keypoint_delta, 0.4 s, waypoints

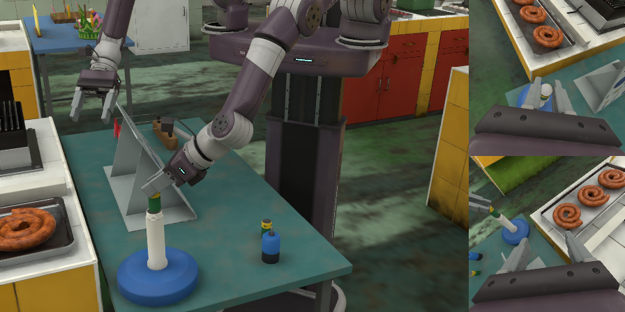R -352 455 1215, -13 65 -75, -99 0 16, 70. L -167 520 972, -74 65 17, 21 -1 98, 25. Base. Camera 766, 0 42 91, 100 -1 0

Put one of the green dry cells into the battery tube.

R500500500 L500526500495499475505498523 B500500500
